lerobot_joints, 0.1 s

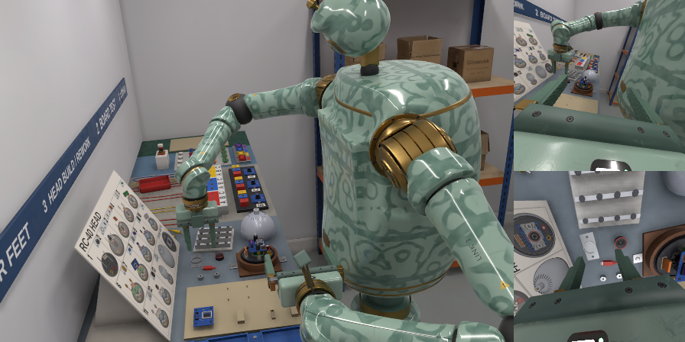R joints 84 42 -106 99 -127 82 -53, 453 -212 58, 0 -2 -100, -100 -2 0, 56. L joints -21 60 -10 129 158 -60 93, 244 144 208, 2 -100 -1, -100 -2 0, 110. Torso joints 375. Base. Camera 380 923 718, -8 -92 -37, -99 11 -7
{"right_j1.pos": 84.1, "right_j2.pos": 41.6, "right_j3.pos": -106.0, "right_j4.pos": 99.1, "right_j5.pos": -126.9, "right_j6.pos": 81.9, "right_j7.pos": -53.3, "right_grip.pos": 51, "left_j1.pos": -21.4, "left_j2.pos": 60.2, "left_j3.pos": -10.2, "left_j4.pos": 128.8, "left_j5.pos": 157.7, "left_j6.pos": -59.8, "left_j7.pos": 93.4, "left_grip.pos": 100, "t1.pos": 375.3, "forward.pos": 0.0, "left.pos": 0.0, "turn_left.pos": 0.0}

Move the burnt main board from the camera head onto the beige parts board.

{"right_j1.pos": 87.2, "right_j2.pos": 45.2, "right_j3.pos": -106.5, "right_j4.pos": 113.1, "right_j5.pos": -130.1, "right_j6.pos": 86.7, "right_j7.pos": -45.4, "right_grip.pos": 51, "left_j1.pos": -21.4, "left_j2.pos": 60.2, "left_j3.pos": -10.2, "left_j4.pos": 128.8, "left_j5.pos": 157.7, "left_j6.pos": -59.8, "left_j7.pos": 93.4, "left_grip.pos": 100, "t1.pos": 375.3, "forward.pos": 0.0, "left.pos": 0.0, "turn_left.pos": 0.0}
